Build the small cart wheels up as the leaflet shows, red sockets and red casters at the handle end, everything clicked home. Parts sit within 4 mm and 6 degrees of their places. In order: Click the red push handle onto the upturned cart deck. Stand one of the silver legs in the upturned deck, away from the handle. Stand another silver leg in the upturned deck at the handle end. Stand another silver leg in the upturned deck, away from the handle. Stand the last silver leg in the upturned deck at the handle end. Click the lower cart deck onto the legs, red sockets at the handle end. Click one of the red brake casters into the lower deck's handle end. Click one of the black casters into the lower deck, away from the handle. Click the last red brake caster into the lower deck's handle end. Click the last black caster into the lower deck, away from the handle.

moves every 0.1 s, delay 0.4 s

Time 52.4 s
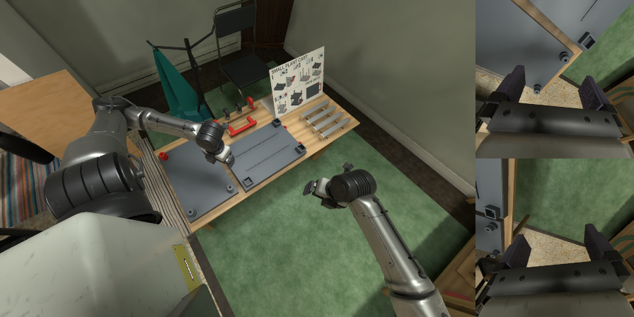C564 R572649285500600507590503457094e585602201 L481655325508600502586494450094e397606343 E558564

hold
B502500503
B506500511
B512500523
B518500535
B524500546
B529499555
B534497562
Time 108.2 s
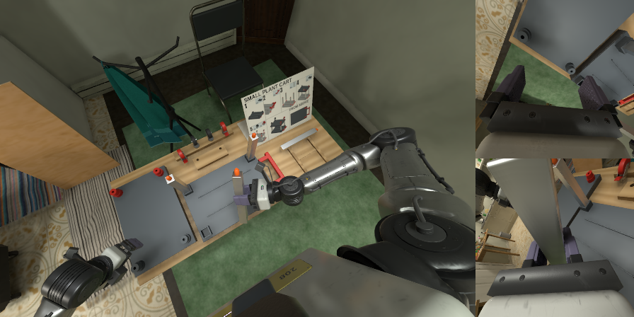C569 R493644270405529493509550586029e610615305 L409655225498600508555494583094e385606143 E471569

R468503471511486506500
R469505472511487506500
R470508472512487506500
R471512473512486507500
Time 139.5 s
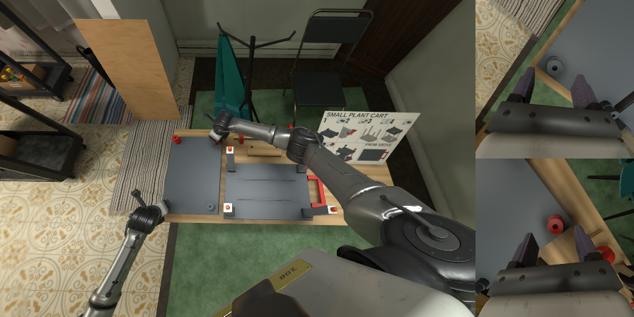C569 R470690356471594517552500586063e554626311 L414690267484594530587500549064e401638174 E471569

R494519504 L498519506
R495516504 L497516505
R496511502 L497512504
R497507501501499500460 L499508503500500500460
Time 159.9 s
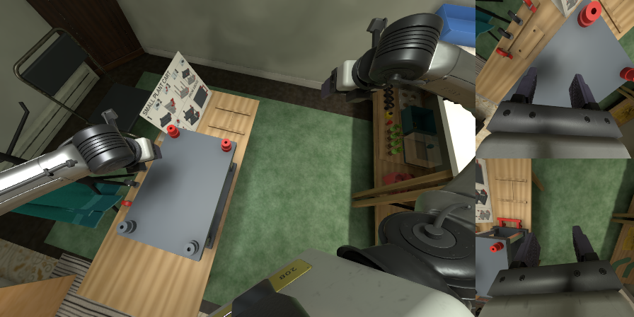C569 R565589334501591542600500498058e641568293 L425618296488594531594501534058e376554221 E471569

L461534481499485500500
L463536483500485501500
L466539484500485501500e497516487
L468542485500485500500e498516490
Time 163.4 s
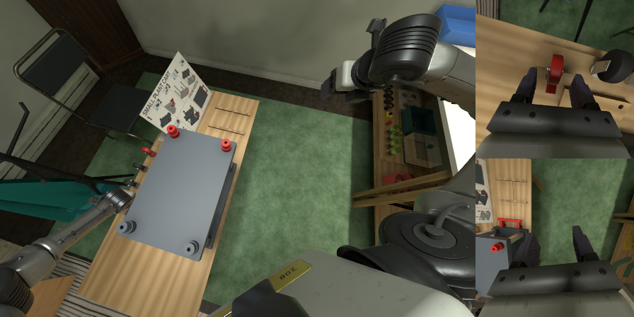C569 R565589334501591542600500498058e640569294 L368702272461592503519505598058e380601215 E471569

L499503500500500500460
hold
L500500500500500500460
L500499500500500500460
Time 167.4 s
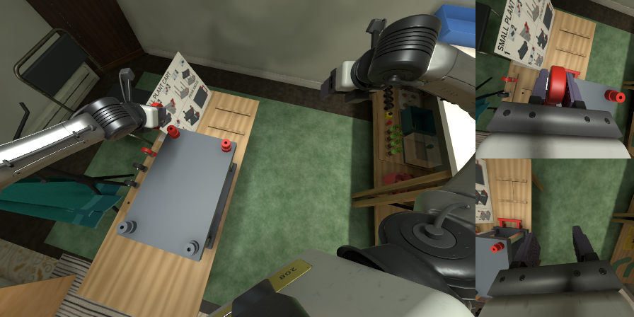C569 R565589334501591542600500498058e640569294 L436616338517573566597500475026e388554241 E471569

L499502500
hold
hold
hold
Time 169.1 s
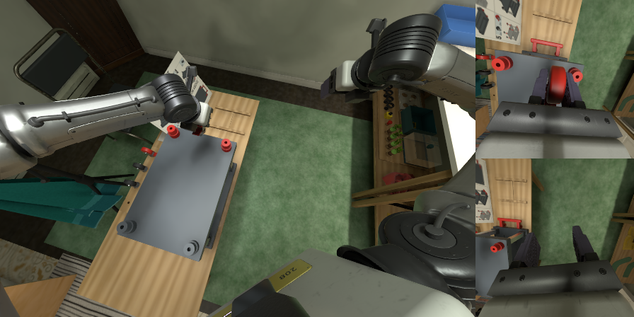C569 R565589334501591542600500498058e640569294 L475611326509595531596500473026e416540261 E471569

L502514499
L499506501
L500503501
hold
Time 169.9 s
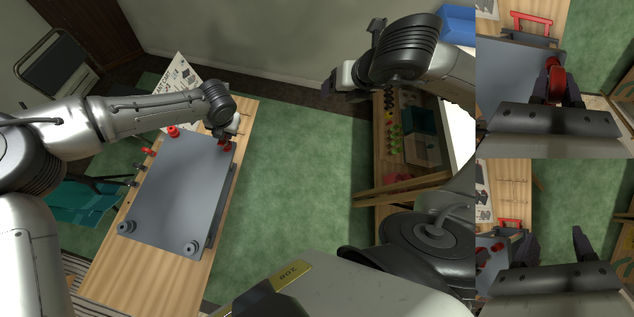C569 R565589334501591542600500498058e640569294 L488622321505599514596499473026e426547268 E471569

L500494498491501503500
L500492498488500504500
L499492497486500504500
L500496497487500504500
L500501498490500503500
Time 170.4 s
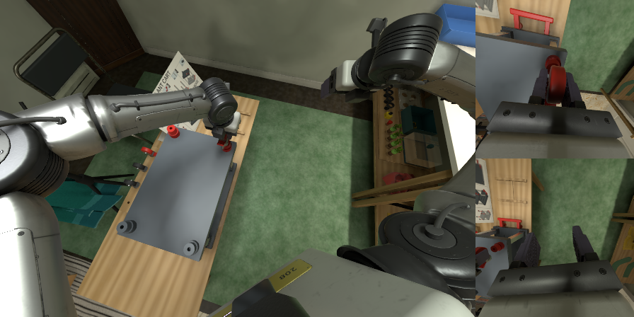C569 R565589334501591542600500498058e640569294 L488621321502600508596500472026e428547269 E471569

L500506499
L500507500
L500505500
L500503500
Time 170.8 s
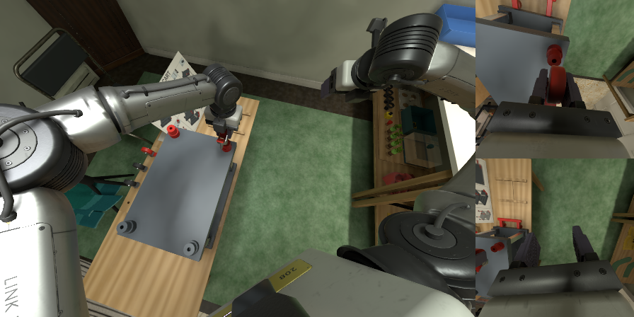C569 R565589334501591542600500498058e640569294 L488619320497599490596500472026e433549271 E471569

hold
hold
hold
L500501501499500500500
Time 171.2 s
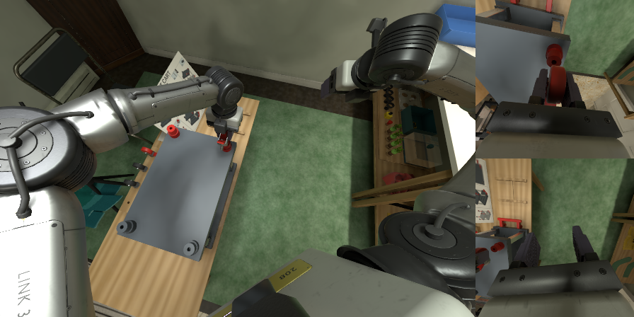C569 R565589334501591542600500498058e640569294 L488622320497599489596500472026e433551271 E471569

L499504501
L499506501
L499507501
L500507500
L501506500
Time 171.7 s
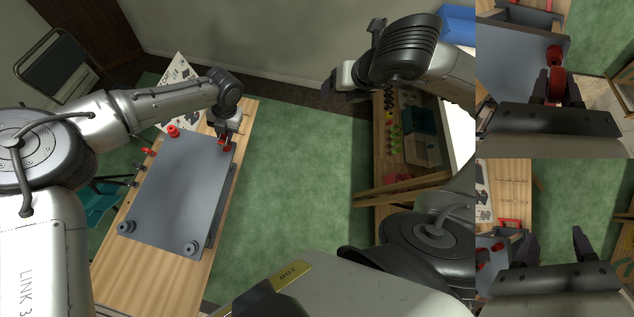C569 R565589334501591542600500498058e640569294 L488623320497599488596500472026e433552272 E471569

L500506500
L500507500
L500507500
L500507500
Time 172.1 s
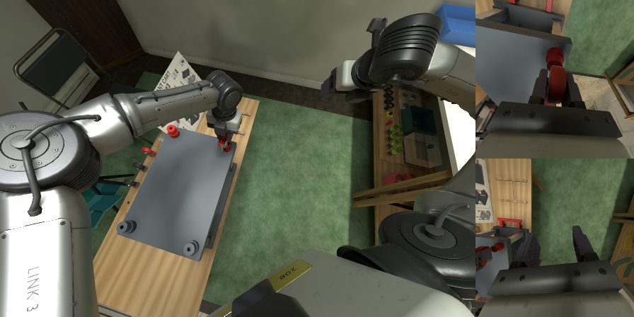C569 R565589334501591542600500498058e640569294 L488626320497599488596500472026e434554272 E471569

L500506500
L500506500
L500506500
L500507500
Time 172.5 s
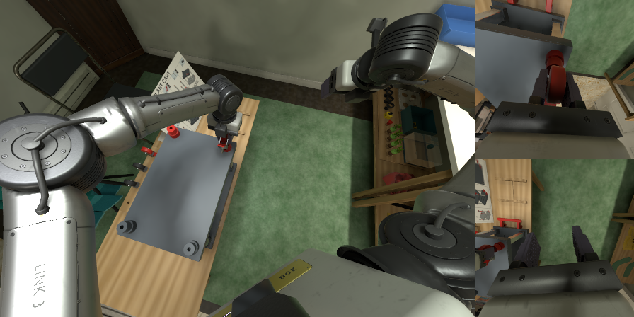C569 R565589334501591542600500498058e640569294 L488629320497599488596500472026e434556272 E471569

L500508500
L500511500
L500512500
hold
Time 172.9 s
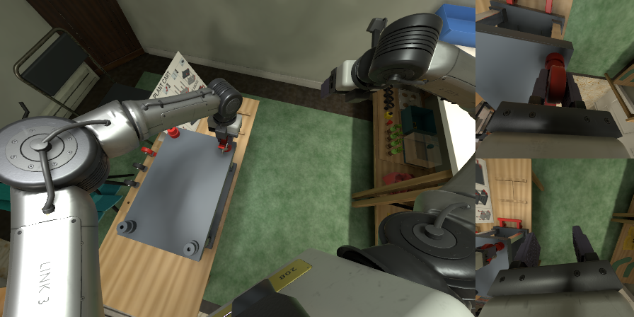C569 R565589334501591542600500498058e640569294 L488631320497599488596500472026e434557272 E471569

hold
L500513500
L500515500
L500516500
L500517500
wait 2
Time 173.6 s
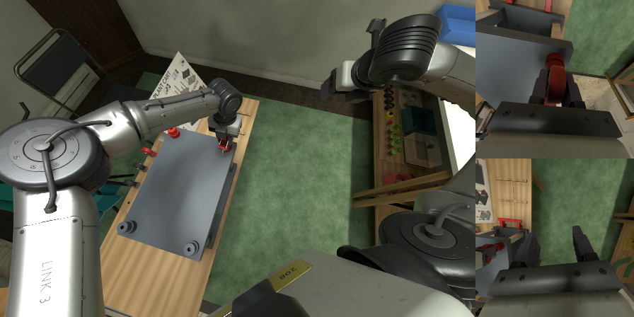C569 R565589334501591542600500498058e640569294 L488631320497599487596500472026e434558272 E471569

hold
L500518500
hold
hold
L500519500
L500520500
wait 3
L500505499
L500491499
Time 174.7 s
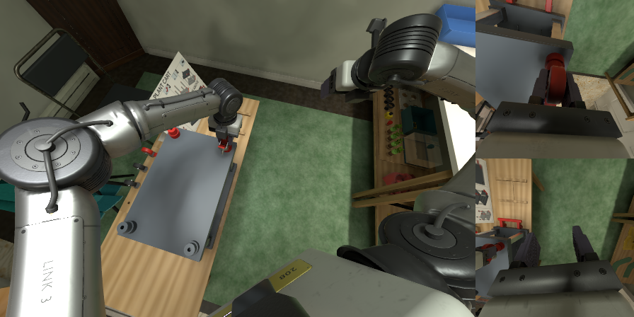C569 R565589334501591542600500498058e640569294 L488631320497599487596500472027e434558272 E471569

L500481499
L499476499501500500500e497481497
L498478490507500498500
L496480480513500497500
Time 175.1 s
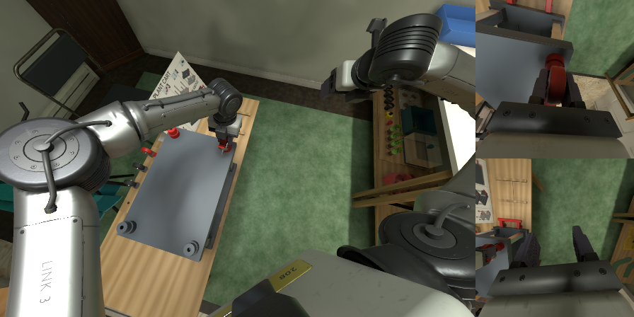C569 R565589334501591542600500498058e640569294 L488630320497599488596500472026e433557272 E471569

L494481475516500496500
L495480475517500495500
L496480474517500495500
L496481476517500495500
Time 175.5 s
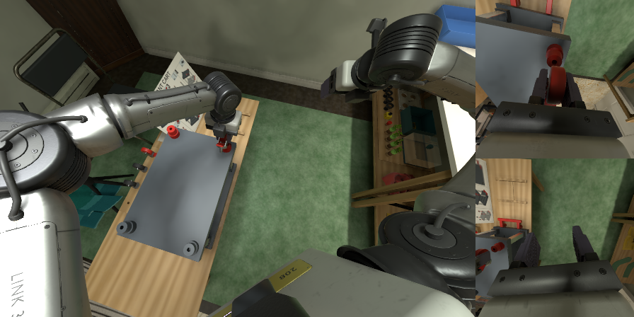C569 R565589334501591542600500498058e640569294 L487621316499600498596501472026e427548268 E471569

L497486487517500495500
L500492501516500495500e490492490
L504501517516500495500
L507508529517500495500
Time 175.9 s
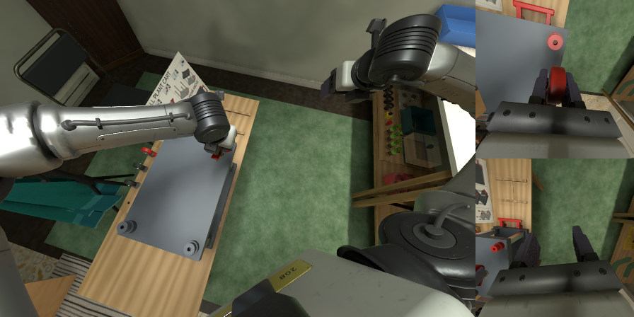C569 R565589334501591542600500498058e640569294 L485612305506597524596501473026e415538259 E471569

L507512534517500495500
L507513534517500495500
L505515530515500496500
L504516523512499497500
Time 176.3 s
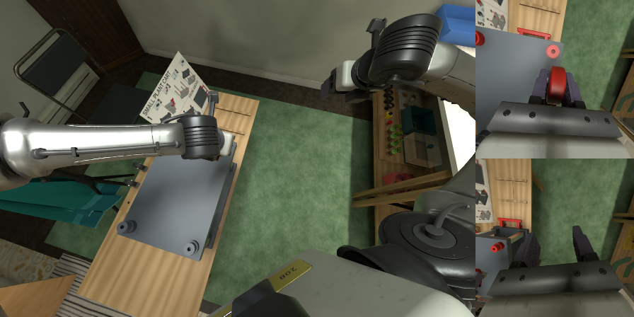C569 R565589334501591542600500498058e640569294 L486612310513587547596500473026e412538258 E471569

L503514513508499498500
L501511505
L500507501
L499504500
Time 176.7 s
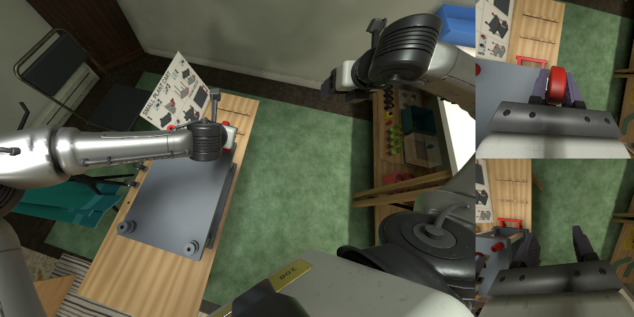C569 R565589334501591542600500498058e640569294 L489618323518574564596500473026e412550262 E471569

hold
hold
hold
L500501501
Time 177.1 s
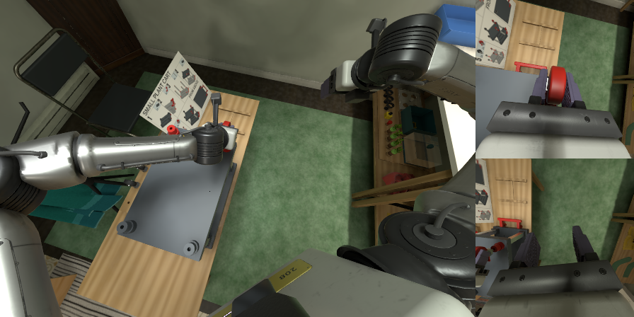C569 R565589334501591542600500498058e640569294 L489621324518572567596500473026e412555263 E471569

L500504501500501500500
L500507501
L500507500
L500506500
L500507500
L500507500
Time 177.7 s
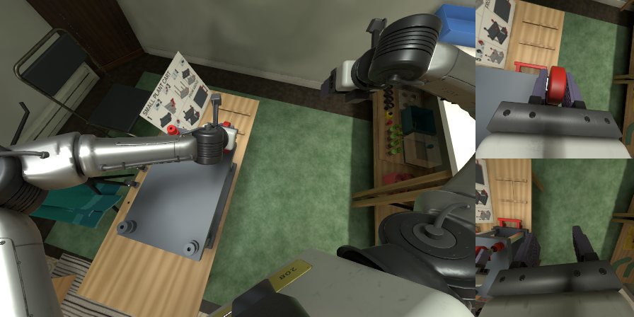C569 R565589334501591542600500498058e640569294 L489622324519572566596500473026e412556263 E471569

L500507500
L500507500
L500507500
L500507500
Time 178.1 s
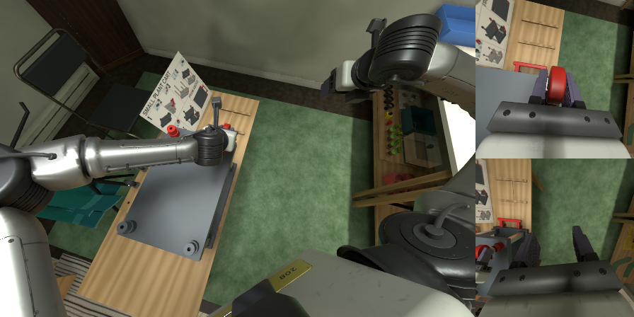C569 R565589334501591542600500498058e640569294 L489625324519572566596500473026e413558263 E471569

L500510500
L500513500
L500515501
L500516501
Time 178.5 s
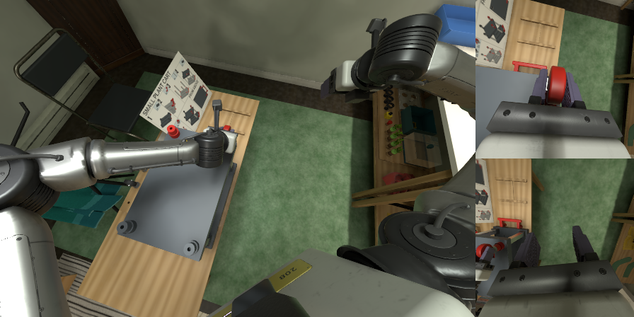C569 R565589334501591542600500498058e640569294 L489627324519572567596500473026e413560263 E471569

L500517501
hold
hold
L500502500
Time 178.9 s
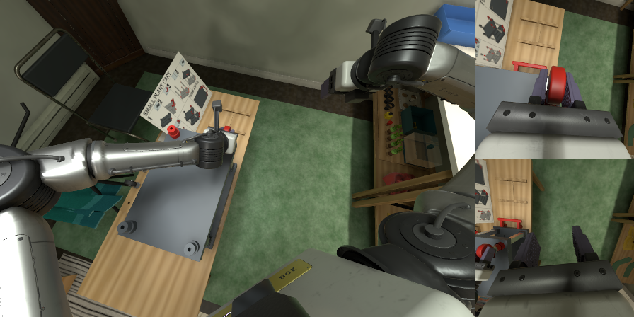C569 R565589334501591542600500498058e640569294 L489627324519572567596500473026e412560263 E471569

L500503501500500501524
L500503501
hold
L500502501
L501500500
hold
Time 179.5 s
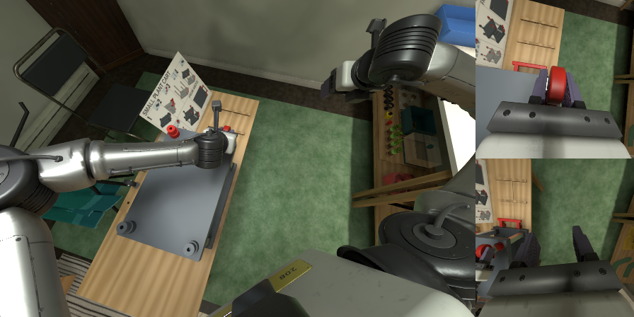C569 R565589334501591542600500498058e640569294 L489627324519572567596500473026e412560263 E471569

L500499498
L498492492
L495483485
L493477479
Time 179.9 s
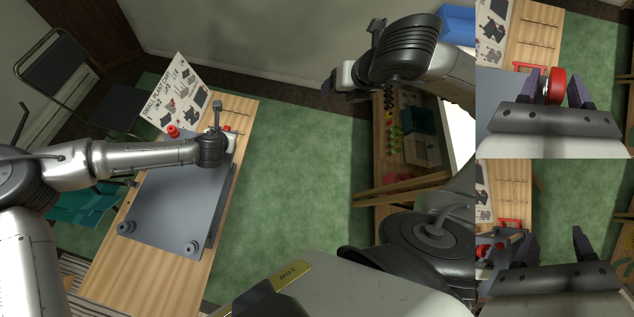C569 R565589334501591542600500498058e640569294 L489628324519572567596501473050e413560263 E471569

L491473475499499500506
L483471472498494499500
L472472472497489498500
L460479476496486498500
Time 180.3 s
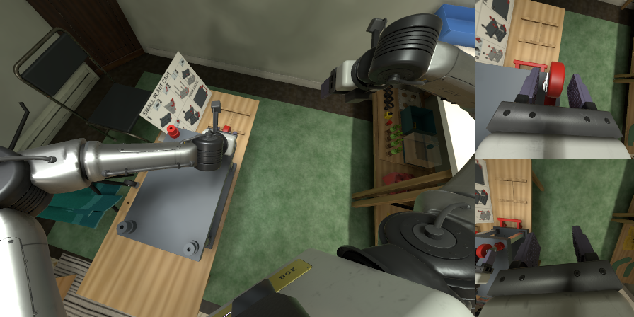C569 R565589334501591542600500498058e640569294 L488623320519572567596501473050e409555260 E471569

L452487481495484498500
L447496487495484498500
L445502490496484498500
L444508492496484498500
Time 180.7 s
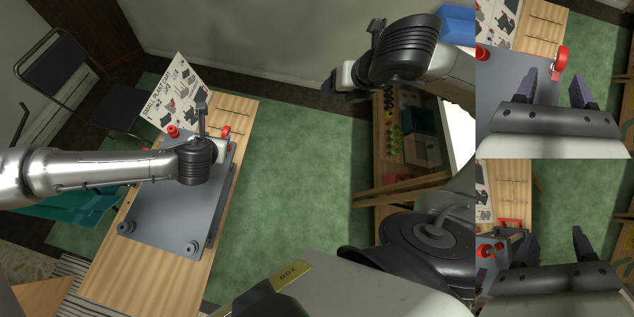C569 R565589334501591542600500498058e640569294 L479611308513574566599498483056e399546251 E471569

L445512493496485498500
L446516494496485498500
L448519495496484498500
L449523495496484498500
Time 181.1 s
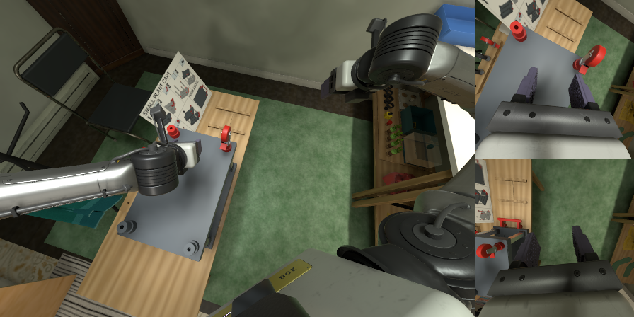C569 R565589334501591542600500498058e640569294 L456610303500577563600495507056e387545237 E471569

L451526495496484498500
L452528496496485498500e490513483
L454530497496485498500
L456533496496484498500
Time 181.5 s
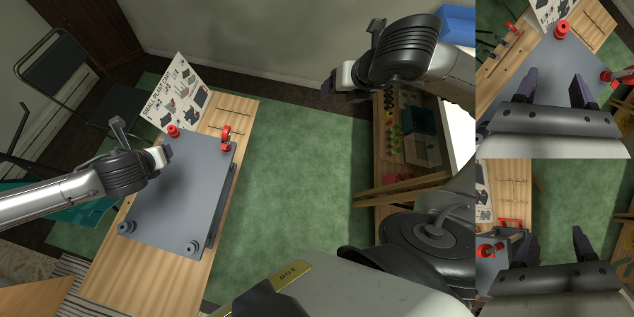C569 R565589334501591542600500498058e640569294 L433617300489581557595492529056e378551225 E471569

L458535496496484498500
L460538497496485498500
L462539497496485498500
L464541497496484498500
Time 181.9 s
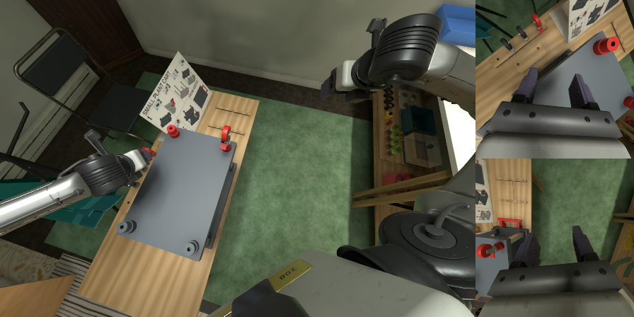C569 R565589334501591542600500498058e640569294 L413629298480585548586492551056e374557218 E471569

L466542497496484498500e503521507
L468544497496485498500e504521508
L470545498496485498500e506522511
L472547498496485498500
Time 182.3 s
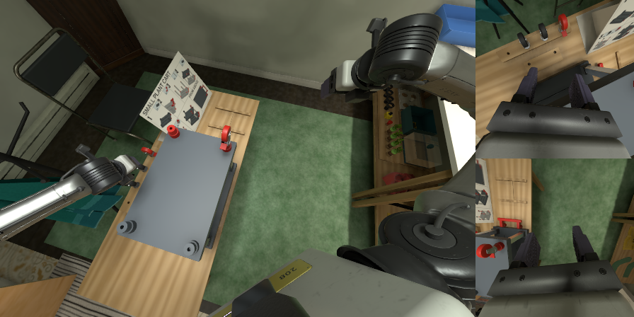C569 R565589334501591542600500498058e640569294 L396646297473589537571493570056e374566218 E471569

L474547499496485498500
L477547499496485498500
L480545499497486498500
L485537499497488498500
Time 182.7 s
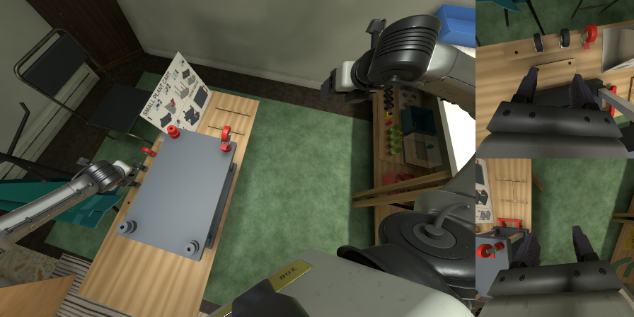C569 R565589334501591542600500498058e640569294 L382665296468592525553496584056e376577222 E471569

L490527500498492499500
L494516501499495500500
L497508501
L499503500500499500500
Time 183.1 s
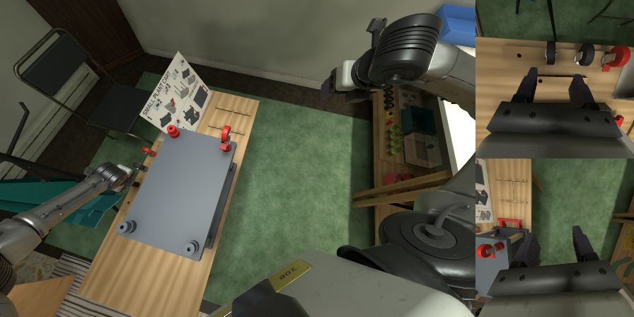C569 R565589334501591542600500498058e640569294 L372685295467594513534499594056e382590228 E471569

hold
hold
hold
L496507501
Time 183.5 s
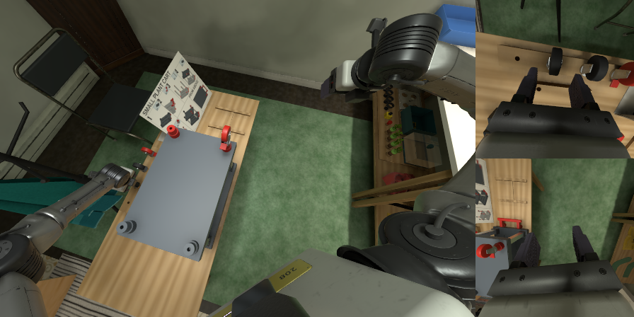C569 R565589334501591542600500498058e640569294 L370691296467594509528501596056e384594230 E471569

L493515502
L492522502
L491524502500499500500
L491523502e516519509
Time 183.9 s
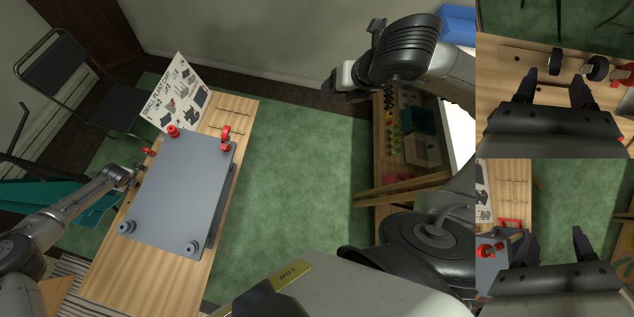C569 R565589334501591542600500498058e640569294 L370692296467594509527500596056e385595230 E471569

L493520502e515517508
L495515502e512513506
L497510501500500500460
L497505501500500500460
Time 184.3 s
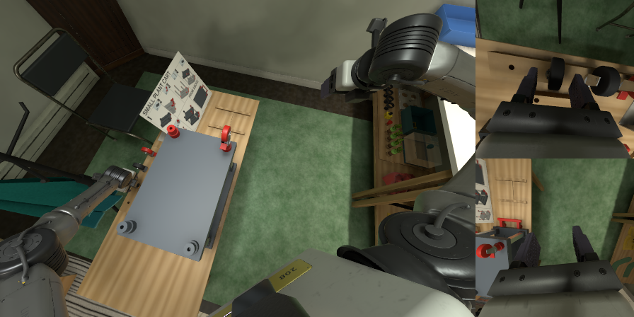C569 R565589334501591542600500498058e640569294 L366702297467594508527501596056e391603233 E471569

L499503501501500500460
L500501500501500500460
L500500499500500500460
L499499500500500500463
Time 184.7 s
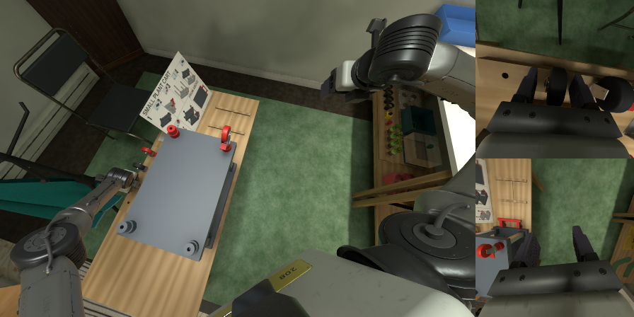C569 R565589334501591542600500498058e640569294 L364706297467594509527501596055e394607235 E471569

hold
hold
L500500500
hold
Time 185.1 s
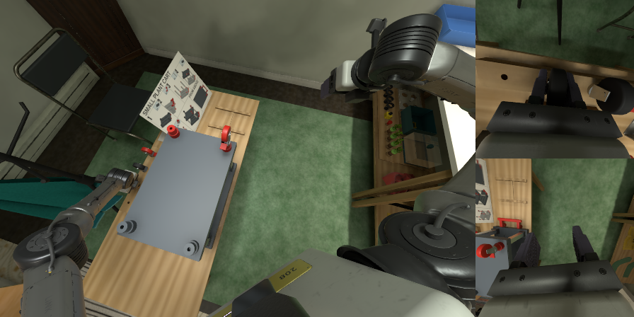C569 R565589334501591542600500498058e640569294 L364707297467594509527500596027e394608235 E471569

hold
L500492500
L500483500
R500500500 L499474501500502500500
L500469499499504500500
L504462497500510500500
L508457493500516500500e474460481
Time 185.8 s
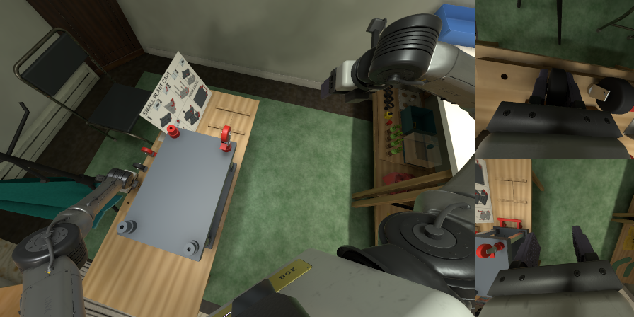C569 R565589334501591542600500498058e640569294 L364705297467594509527500596026e392605234 E471569

L512455489500519500500e475460477
L515456487499520500500e478463474
L518458484499520500500
L519459483500519500500
